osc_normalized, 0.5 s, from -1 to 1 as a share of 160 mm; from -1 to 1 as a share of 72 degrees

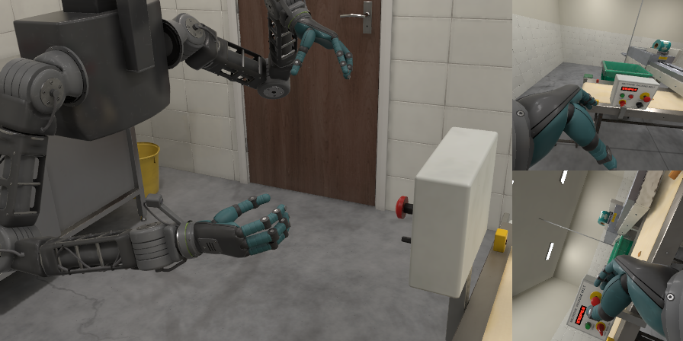R 565 -237 1029, 51 81 29, 85 -53 -2, 41, tips 15 19 124, 21 74 125, 4 76 125, -12 76 122. L 461 201 1149, 20 -61 -76, -96 -29 -1, 96, tips 15 12 123, 21 -106 124, 4 -106 125, -13 -107 122. Base. Camera 997 -997 1482, -47 78 -40, 87 49 -6

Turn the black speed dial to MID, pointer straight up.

[0.278, 0.400, -0.253, 0.424, 0.163, -0.173, 0.13, -0.006, -0.054, 0.013, 0.000, 0.030, 0.006, 0.000, 0.007, 0.006, 0.000, 0.000, 0.000, 0.000, 0.000, 0.000, 0.000, 0.000, 0.000, -1.00, 0.000, 0.000, 0.000, 0.000, 0.000, 0.000, 0.000, 0.000, 0.000, 0.000, 0.000, 0.000, 0.000, 0.000, 0.000]
